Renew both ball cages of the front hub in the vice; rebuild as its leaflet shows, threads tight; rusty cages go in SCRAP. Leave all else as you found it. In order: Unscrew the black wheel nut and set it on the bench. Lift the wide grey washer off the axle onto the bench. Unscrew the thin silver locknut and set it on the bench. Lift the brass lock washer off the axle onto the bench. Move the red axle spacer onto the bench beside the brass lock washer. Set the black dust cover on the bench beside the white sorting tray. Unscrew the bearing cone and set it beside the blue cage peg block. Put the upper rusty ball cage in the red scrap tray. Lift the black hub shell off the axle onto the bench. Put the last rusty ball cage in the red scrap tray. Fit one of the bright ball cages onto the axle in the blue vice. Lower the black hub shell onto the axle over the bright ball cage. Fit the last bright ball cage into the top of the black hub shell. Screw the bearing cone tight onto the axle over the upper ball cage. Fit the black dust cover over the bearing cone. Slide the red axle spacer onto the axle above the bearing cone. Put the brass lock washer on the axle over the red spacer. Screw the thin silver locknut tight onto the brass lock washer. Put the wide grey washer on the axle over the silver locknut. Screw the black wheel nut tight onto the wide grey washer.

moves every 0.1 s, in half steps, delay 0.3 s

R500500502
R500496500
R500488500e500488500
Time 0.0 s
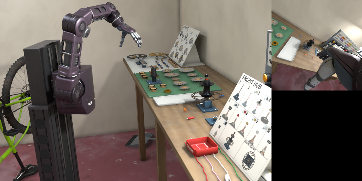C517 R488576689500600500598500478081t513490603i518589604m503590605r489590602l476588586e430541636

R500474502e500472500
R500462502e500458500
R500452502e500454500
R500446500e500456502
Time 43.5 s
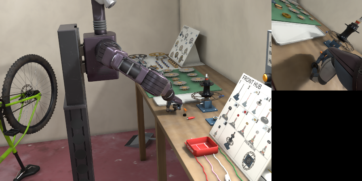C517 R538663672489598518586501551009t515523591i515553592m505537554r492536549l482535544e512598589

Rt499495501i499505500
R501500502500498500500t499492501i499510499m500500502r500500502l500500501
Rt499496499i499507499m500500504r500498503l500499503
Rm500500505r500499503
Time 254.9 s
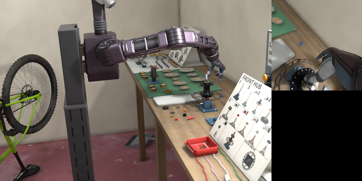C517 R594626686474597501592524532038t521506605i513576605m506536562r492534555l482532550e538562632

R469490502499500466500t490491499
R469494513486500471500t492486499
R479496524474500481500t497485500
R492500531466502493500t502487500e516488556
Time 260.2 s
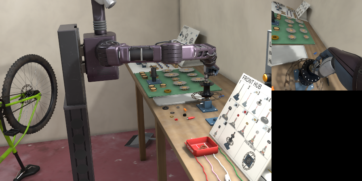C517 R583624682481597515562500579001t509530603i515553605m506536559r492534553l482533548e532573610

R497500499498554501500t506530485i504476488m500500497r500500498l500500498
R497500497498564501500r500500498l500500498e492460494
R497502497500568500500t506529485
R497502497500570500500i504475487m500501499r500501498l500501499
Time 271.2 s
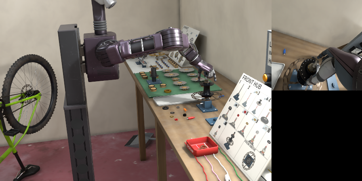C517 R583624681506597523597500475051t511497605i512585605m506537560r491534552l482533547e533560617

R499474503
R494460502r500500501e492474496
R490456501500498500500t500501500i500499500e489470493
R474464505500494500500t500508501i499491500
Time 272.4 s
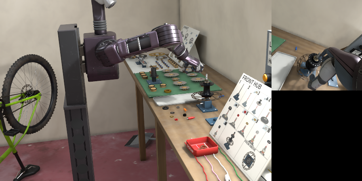C517 R564617684502596527600500491031t513509593i513569592m505537563r492534555l482533550e529555610

R449566524507464502500t500500499i500498499m501500500r500500501l500501500
R457578522505464502500t500497499i499504500m500500501r500500501l500500501
R453586512505466502500e505570490
R446592502506470500500e499576485
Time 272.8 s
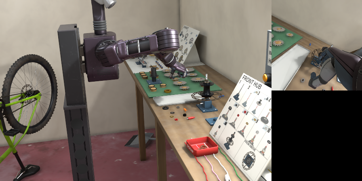C517 R547625689495595531599501515023t513514592i514564591m505537561r492534554l482533550e529561608

R439596494506474500500
R447592493504478501500
R471580497503482501500
R489562500503488501500e494540502
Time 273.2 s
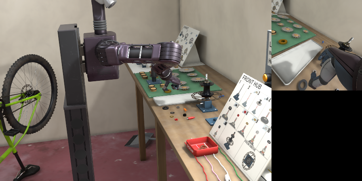C517 R537642691486594532592500538028t513512591i513567591m505537562r492534555l482533550e531575606

R498542501e496526501
R500524500500498500500
hold
hold
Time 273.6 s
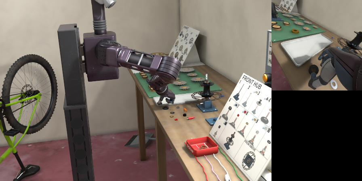C517 R530659690481593532586500550028t513511591i513568591m505537562r492534555l482533550e529588605

R499498503
hold
hold
hold
R501500502
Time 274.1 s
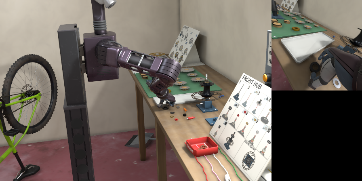C517 R530662690481593532586500551028t513511591i513568591m505537562r492534555l482533550e528590605

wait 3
R499506503
R499514503
R499516503
R499514503t500504500i500495500
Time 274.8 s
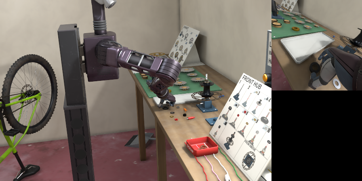C517 R530662690481593532586500551028t513511591i513568591m505537562r492534555l482533550e529590605

Rt501505500
Ri501495500
Rt500503500i500495500
Rt500502500i501495500
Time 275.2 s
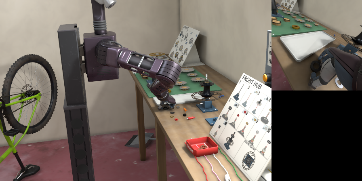C517 R530665690481593532586500551026t513513591i513565591m505537562r492534555l482533550e528592606

R499500503i501495500
Rt499497500i500499500
Rt500500499i500498499m500500499r500500499l500500499
Rt500502499i500497498m500500497r500500497l501500498
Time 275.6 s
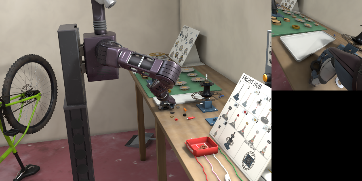C517 R530665690481593532586500551019t514516591i514560591m505537562r492534555l482533550e528593606

R498492501t500504499i500496499
R498482501t500504500m500500497l501500498
R499476503t500502500i500498500m500500497r500500498l500500498
R499470503t500502500i500497500
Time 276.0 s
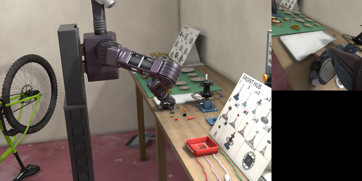C517 R530665690481593532586500551019t514516590i514558591m505537560r492534554l482533549e528593606

R503452501i500498500r500501498l500501499e504458494
R506432500t500503501i500497501m500500505r500500504l500500503e504440492
R517412500t501504501i501496501e502420493
R513436502t501505500i501496501e499442492
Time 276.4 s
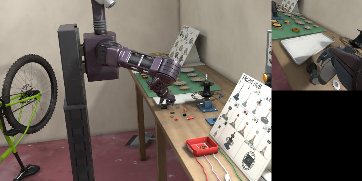C517 R530660691481593532586500551014t514519590i515555591m505537557r492534551l482533547e529590605

R505472502t501504500i501495500e499472496
Rt500504500i500495500
Rt500503500i500495500
Rt500503500i500495500
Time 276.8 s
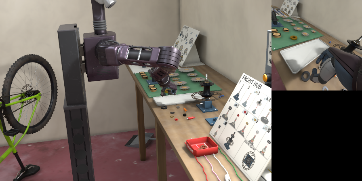C517 R532646690481593532586500551008t514523591i515551592m505537562r492534555l482533550e529577604

Rt500503499i501495499
Rt500504499
Rt500504500
R496504501t500492500i498515500
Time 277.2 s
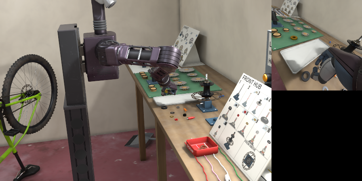C517 R532646690481593532586500551001t515527591i516545592m505537562r492534556l482533550e529576604

R492514503t499482501i497525500
R491524505t498483501
R489532506t498488501
R489534506t499495499i499504500
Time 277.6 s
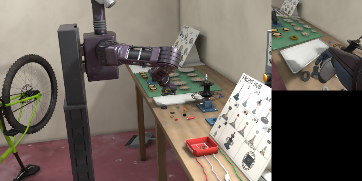C517 R532647690481593532586500551004t515526591i516550592m505537562r492534556l482533550e529577604

R489534506
R487534507
R487536505
R489532504e499526504
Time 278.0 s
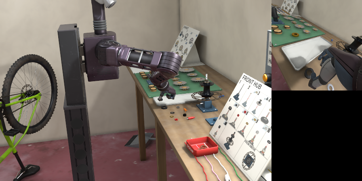C517 R530653691481593532586500551028t513511591i513568591m505537562r492534556l482533550e529583605

R493528505e501520508
R495520504
hold
hold
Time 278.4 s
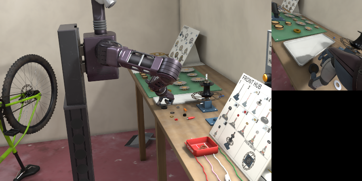C517 R528660692481593532586500551029t513511590i513568592m505537562r492534556l482533550e529590606

hold
R501506502
R503512503
R501516504
R501514502t501503500i501495500
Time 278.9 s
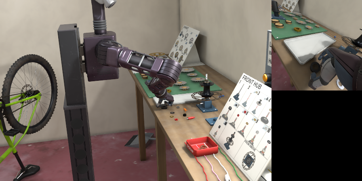C517 R528662692481593532586500551029t513511590i513568592m505537562r492534556l482533550e529591607

Rt501505500
Ri501495500
Ri500495500
Rt500502500i500495500
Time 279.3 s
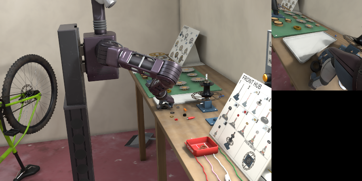C517 R528665692481593532586500551028t513511590i513567592m505537562r492534556l482533550e529594607

Ri500495500
Rt499497500
Rt500500499i501498499r500500499
Rt500503499i500497498m500500497r500500497l500500498
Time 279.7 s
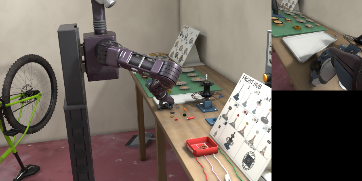C517 R528665692481593532586500551020t514516590i514560592m505537562r492534556l482533550e529594607

R499492503t500505499l501500498
R499482503t500505499i500496499
R498476501m500500497r500500498l501500498
R498470501i501495499r500500498
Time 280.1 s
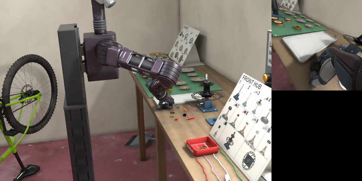C517 R528665692481593532586500551019t513515590i514558591m505537562r492534555l482533550e529594607

R500452500m500500497r500500498l500500498e504460494
R507430502501500502500m500500497r500500498l500500498e506436494
R524404502e503410490
R541384502500500500500
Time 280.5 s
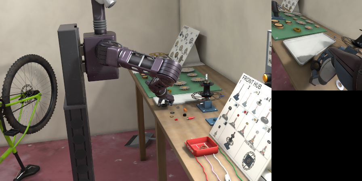C517 R528661692481593532586500551017t514518590i514559592m505537558r492534552l483533547e529591607

R547378496e483380487
R550386486t500502499m500501499r500501499l500501499e469390479
R570400482e465422472
R591416483e472450482
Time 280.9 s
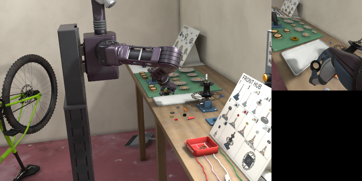C517 R533642692481593532586500551017t514518590i514559592m505537555r492533550l482533545e530574605

R611432484e487478492
R619448483t500502499r499501499l500501499e499492504
R620468481
R612480482
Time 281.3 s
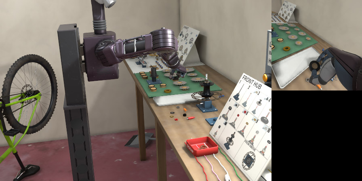C517 R547622689481593532586500551017t514518591i514558592m505538554r492534549l482534544e524557601

R594492484
R572500487
R546510492
R523516498
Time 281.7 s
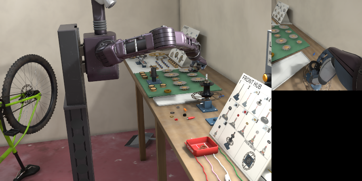C517 R572613685480593533586500551017t514519591i514558592m505538554r491535548l482535544e525557603

R506514500
hold
hold
hold
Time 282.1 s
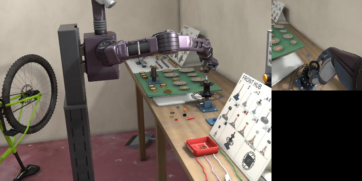C517 R583615683480593532586500551017t514518591i514558592m505538554r491535548l482535544e529562606

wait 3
R497498503
hold
hold
R496498501
hold
hold
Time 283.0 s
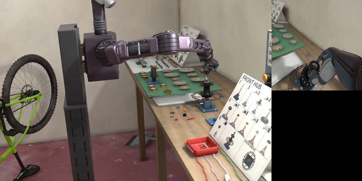C517 R583616683481593532586500551017t514518591i514558592m505538554r491535548l482535544e529562607

R500502500
R503508497
R503514497
R499520498
R496532501e503508501
R497540503
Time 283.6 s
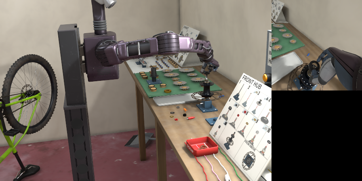C517 R584617682481593532586500551017t514518591i514558592m505538554r491535548l482535544e529563606

R497534503
R498526501
R498516501
R498512501t500502499i500496499
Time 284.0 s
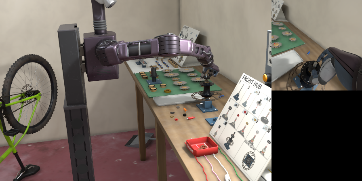C517 R584624682481593532586500551017t514518591i514558592m505538554r491535548l482535544e530565607

Rt500501500i500499500
R499502503500498500500t500499500i500501500
Rt499496500i500503500
Rt499494500i499506500
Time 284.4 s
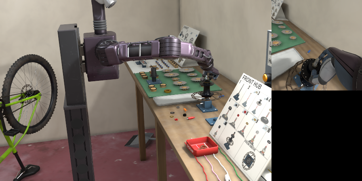C517 R584627682481593532586500551017t514519591i514558592m505538554r491535548l482535544e530567607

Ri499508500m500499504r500499503l500500502
Ri499505500m500499506r500499504l500499503
Rm500499506r500499503
R496490501m500500504l501498503
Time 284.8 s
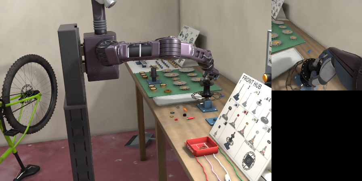C517 R584627682480593532586500552023t513514591i514562592m505538554r491535548l482535544e530568607

R496474501m500500503r500500502l501499503
R498456501l501499503
R496442501
R485448495t501505500i501495500r500500502
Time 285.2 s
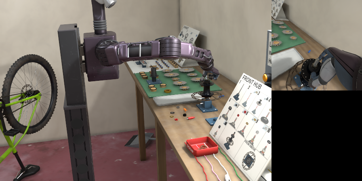C517 R584626682480593532586500552026t513513591i513566592m505537561r491534552l482533547e530567607

R468466482e477476472
R446488462i501495500e461482450
R421502445i500496500r500500501e443492429
R404514432500500500500e428506415
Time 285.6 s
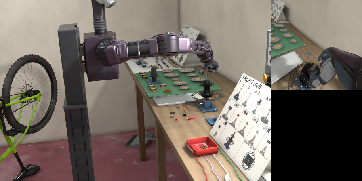C517 R582616681480593532586500552023t514514591i513564592m505537562r491534554l482532550e529563605

R396524427t500501500e416520411
R397540430i500499499e414546418
R401558435t500502499i501497499m500500499r500500499e410560426
R411576440i500500499m500500501r501500500e415562441
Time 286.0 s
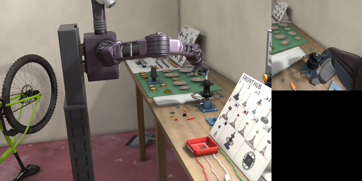C517 R566617669481593533586499551018t514518591i514559592m505537562r491534555l482532550e518561592

R424594448499500503500i500501500m500500501r500500501e430556457
R442606461m500500501r500500501
R458616472
R475610483500500500500
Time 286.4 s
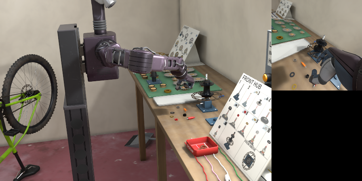C517 R547630655481593533586499551015t514520590i514558591m505537562r492534555l482532550e500572577

R485594493
R493570498
R496548501
R499528503
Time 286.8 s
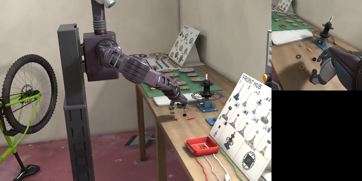C517 R540653650481592533586500551015t514520590i514559591m505537563r492534556l482532550e495580574

hold
hold
hold
hold
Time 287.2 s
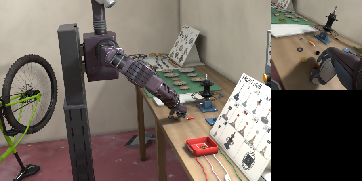C517 R539662649481592533586500551015t514520590i514559591m505537563r492534556l482532550e498584576

hold
R501500502
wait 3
R501506502
R503514501
R501516502
R498514501t500504500i500495500
